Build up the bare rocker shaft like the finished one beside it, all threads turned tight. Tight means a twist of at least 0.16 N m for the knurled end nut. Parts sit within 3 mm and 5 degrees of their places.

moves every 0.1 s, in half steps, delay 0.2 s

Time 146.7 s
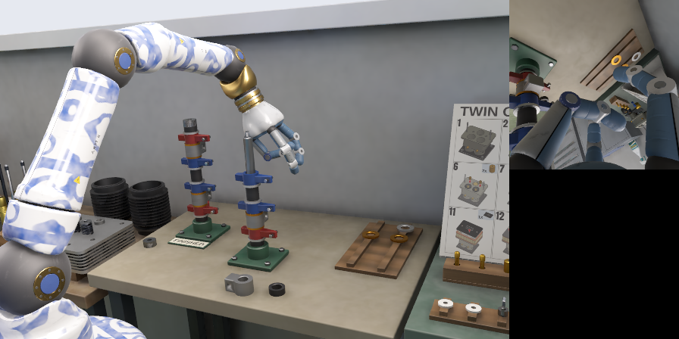C516 R516583515544589493588455484050t500528602i531517647m469518647e443515453

R572542470501460493500
R573542467503460492500
R571544468503462492500
R570544466504462489500
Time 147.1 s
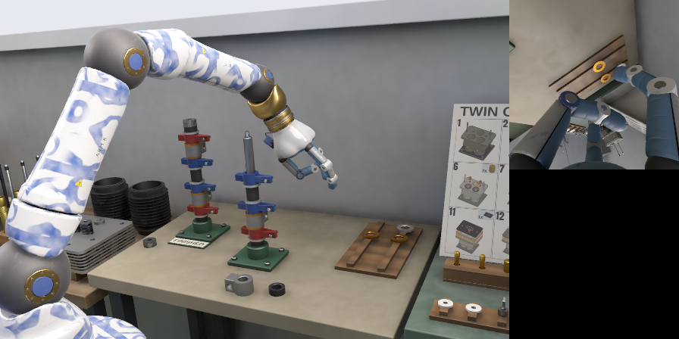C516 R532592509548587506587451510050t500528602i531517647m469518647e450515447

R570546466504460489500
R569546467506462488500
R569548467507464488500
R563546470509466487500
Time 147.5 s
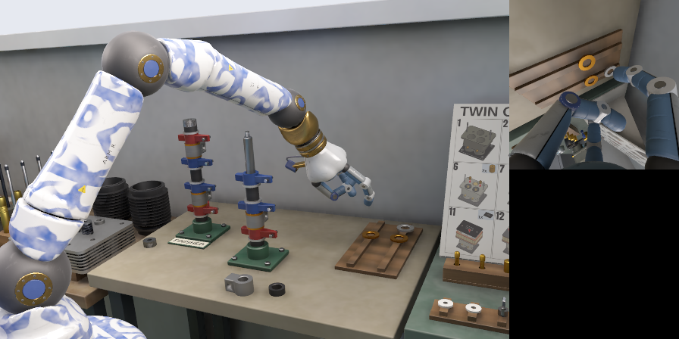C516 R547601503550584521577445533050t500528602i531518647m469518647e460519440

R557542470509468487500
R544530477508476489500
R530520483507484492500
R514510493
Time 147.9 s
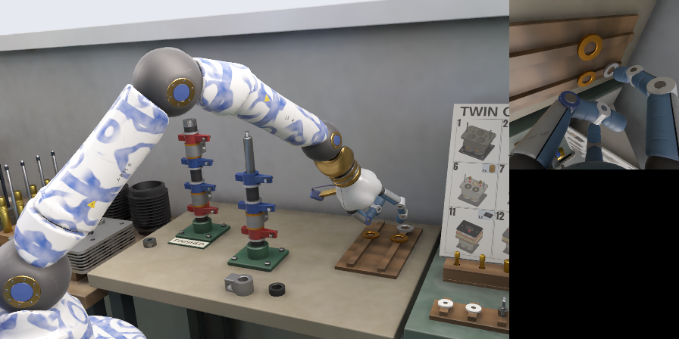C516 R560610497551578537562437547050t500528602i531518647m469518647e472526428

hold
hold
R500500500
R500504500
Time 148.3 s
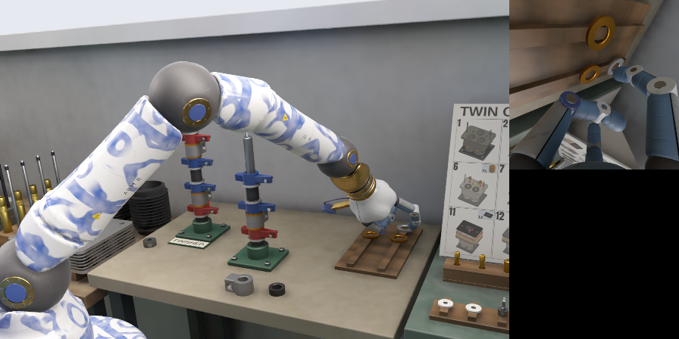C516 R563612496551576542558434548050t500528602i531518647m469518647e474528425

R499522498
R499540498
R499540498
R498526501
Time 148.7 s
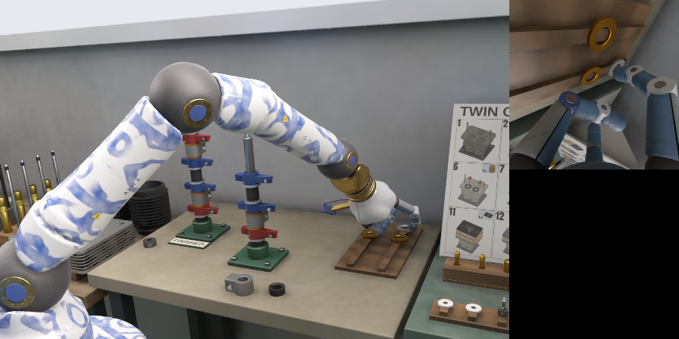C516 R563615495550576542558434548050t500528602i531518647m469518647e476529426

R499514498
hold
R500500500
hold
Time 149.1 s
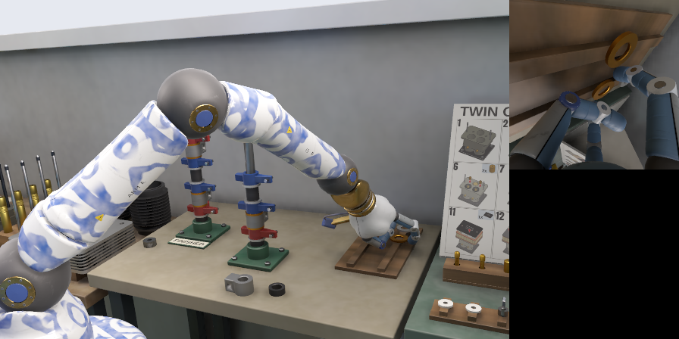C516 R563620495550576542558434548050t500528602i531518647m469518647e477530427

hold
hold
Ri496498501m503498501
hold
Rm503498501
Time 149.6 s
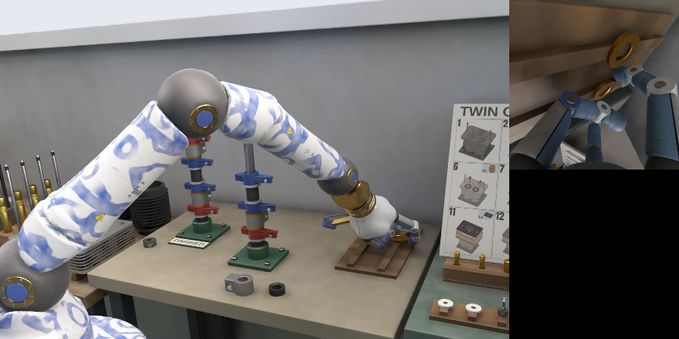C516 R563620495550576542558434548050t500528602i531517647m469518647e477530427

Ri495497499m504498500
Ri495497500m505497500
Ri495497499
Ri495497499m505497499
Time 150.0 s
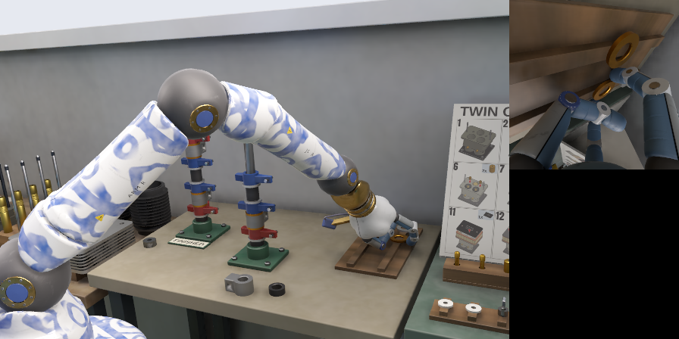C516 R563620495550576542558434548042t500528602i525514647m474515647e477530427

Ri494497499m505497499
Ri494498499m506497499
Ri493498499
Ri492498498
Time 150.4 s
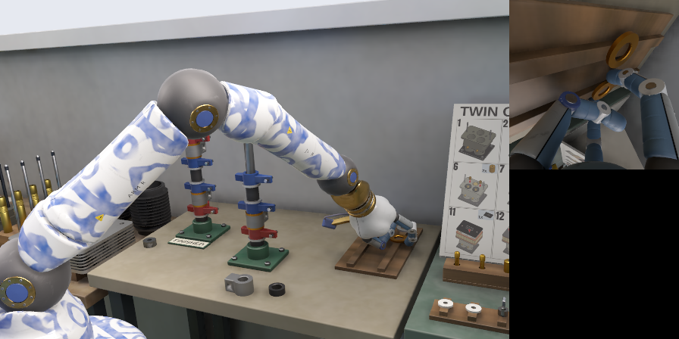C516 R563620495551575542558434548039t500528602i523512648m476513648e477530427

hold
R497498499i491499497
R489480496496506502500
R480456494495514504500
R467432491495518507500
R457418485494518510500
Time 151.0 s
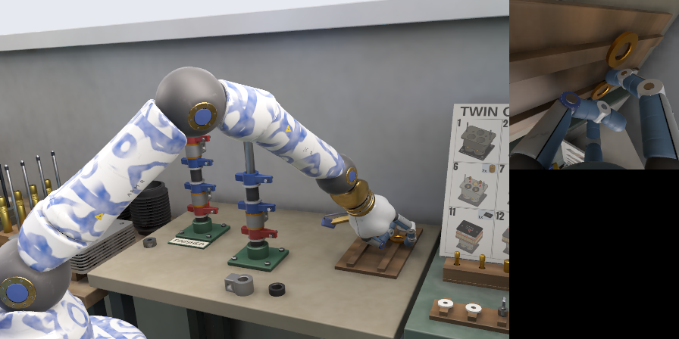C516 R561617495551576539560435547038t500528602i521512647m475512648e473526429

R448408480493516512500e438448490
R445406478493512512500
R444410476492504511500
R440412476494496510500
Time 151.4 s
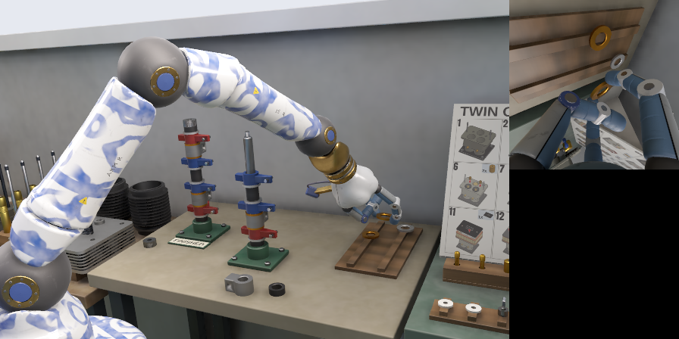C516 R552600491550581530570442541038t500528602i521512647m474512648e459515428

R435414476496490506500
R433416477497484504500
R428420479499476503500
R429424481500468500500
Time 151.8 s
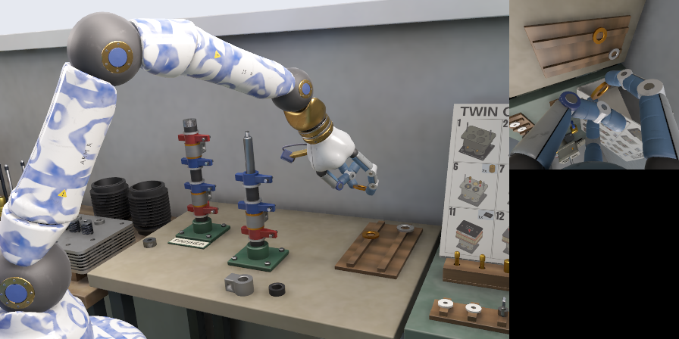C516 R538582486545585529571447546038t500528602i521512647m474512648e445507422

R432434484504464498500
R438444487505462497500
R447452492505462497500
R454458496506462495500
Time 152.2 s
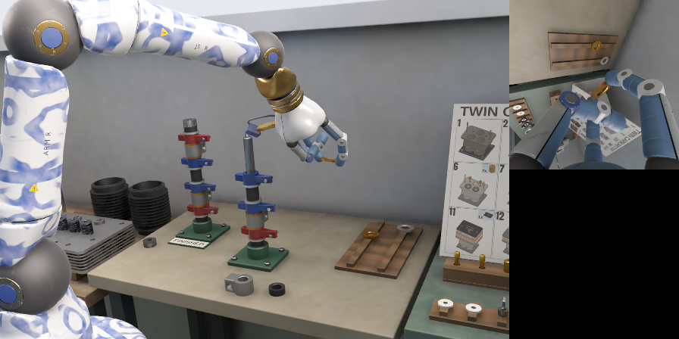C516 R523568483538584539559445560038t500528602i521512647m474512648e428502419

R462466498507462497500
R464470499507462497500
R468474502508462498500
R470476503508462498500
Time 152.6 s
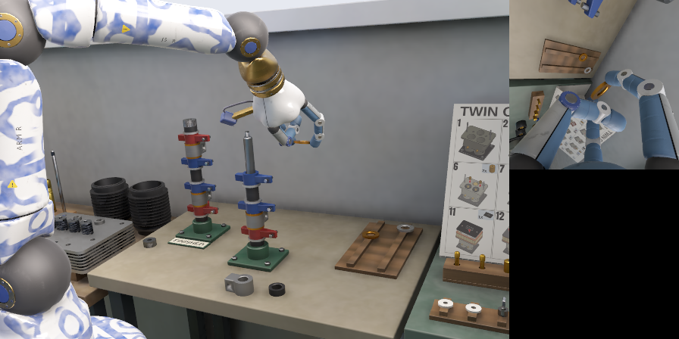C516 R513560482529581552539441571038t500528602i521512647m474512648e420501421

R475480503506462499500
R478482504506462499500
R479486508506462499500
R482486509506462499500
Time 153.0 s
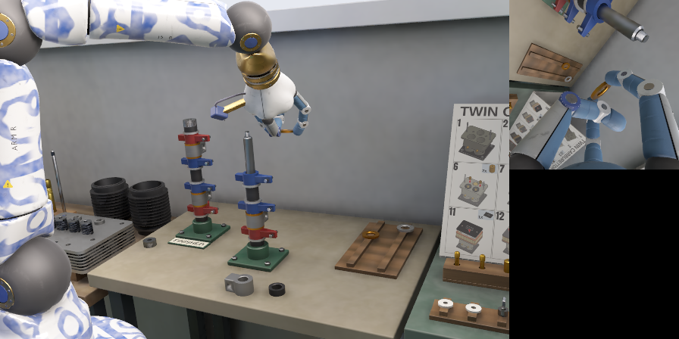C516 R507555483515578561518437576038t500528602i521512647m474512648e421501420

R483490510505462502500
R483492510505462502500
R486494511504462500500
R486494513504462500500
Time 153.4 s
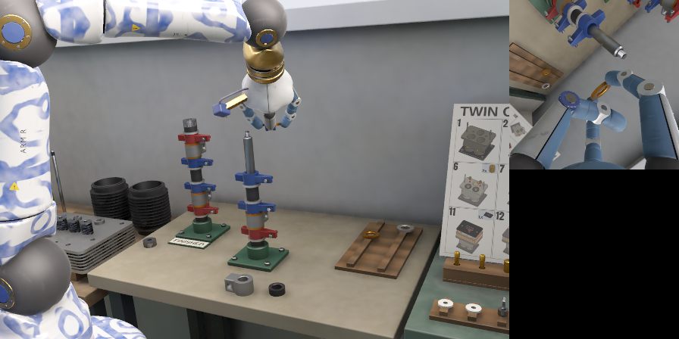C516 R502552485497575566496434575038t500528602i521512647m474512648e429502417

R487498515503462501500
R486500518503462501500
R486502518503462501500
R489506519501464502500
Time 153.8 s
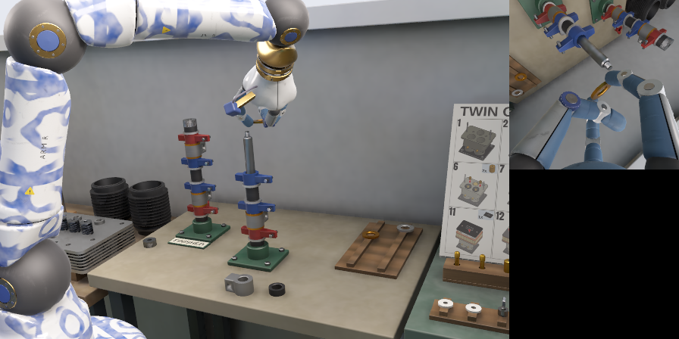C516 R499551488478574564476432570038t500528602i521512647m474512648e440505415

R489508519501466502500
R489508519500470500500
R491508513500476500500
R495506509500484500500
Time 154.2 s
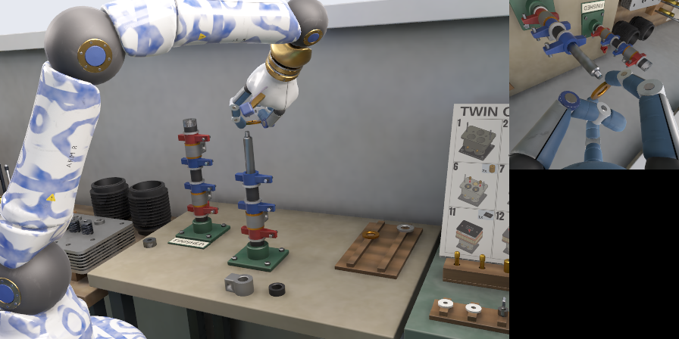C516 R496553492462573557460432561038t500528602i521512647m474512648e451509416

R498502505500492500500
hold
hold
hold
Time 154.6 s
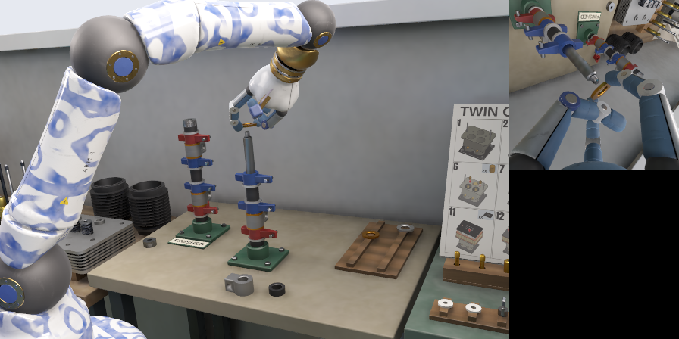C516 R495554493456573552453432556038t500528602i521512647m474512648e454511417

R499512494511500504500
R497522490517500507500e504502471
R498524492514500506500
R499520498
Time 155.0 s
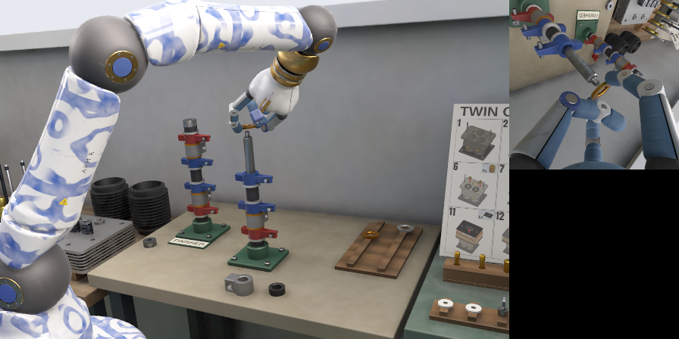C516 R494556493454569557455427552038t500528602i521512647m474512648e454511414

R498516501
R501510497
R501506497
R500502500
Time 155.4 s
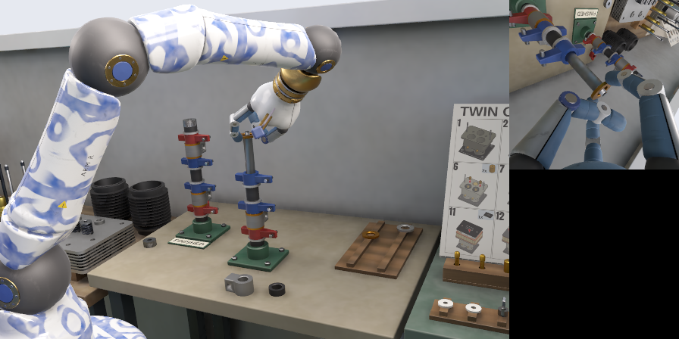C516 R494559492453567558456425550038t500528602i521512647m474512648e455512413

hold
hold
R500502500498500501500
R500508500
R500520500
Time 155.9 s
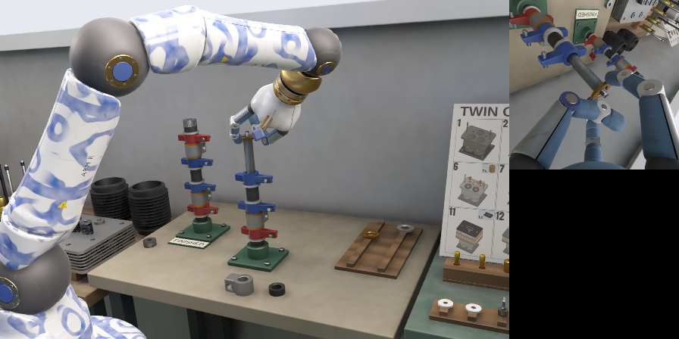C516 R494560492453567558456426550038t500528602i521512647m474512648e455512413

R500530500
R500546500
R500556500
R500550500
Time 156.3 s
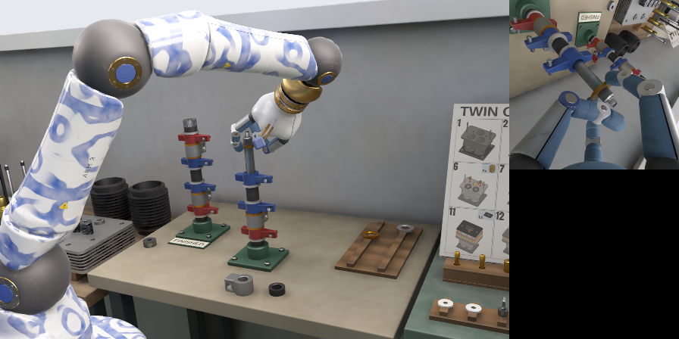C516 R494566492453567558456426550038t500528602i521512647m474512648e457513412

R500538500
R499528498
R499520498
R500510500
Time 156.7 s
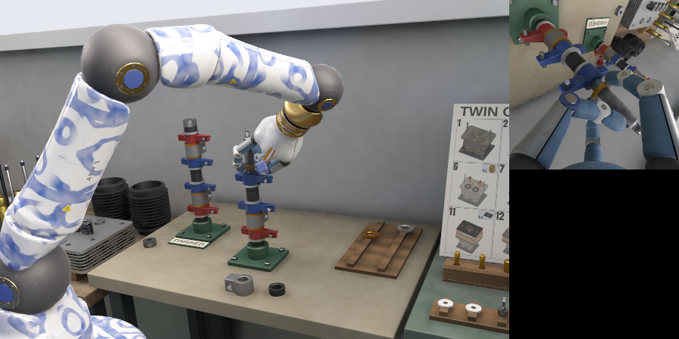C516 R494575492453567558456425550038t500528602i521512647m474512648e459514412

hold
hold
hold
hold
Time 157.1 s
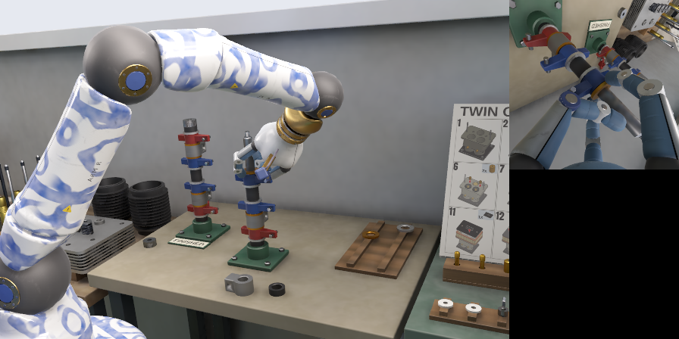C516 R494577492453567558456426551038t500528602i521512647m474512648e459514412

hold
Ri503502499m496502500
hold
Rm497502499
Ri504502500m496503500
Ri505503500m497503499
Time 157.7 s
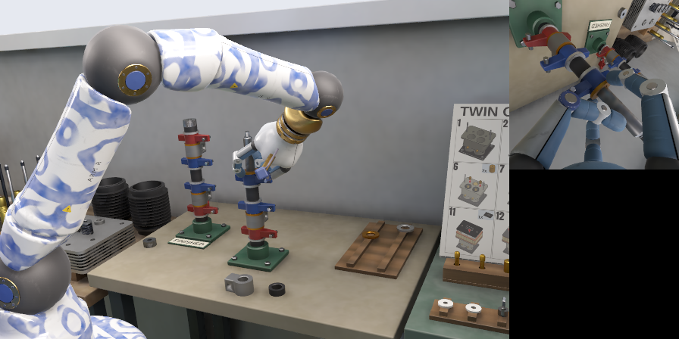C516 R494577492453567558456426551042t500528602i523514646m471513648e459514412

Ri505503500m498503499
Ri505503500
Rm500502499
hold
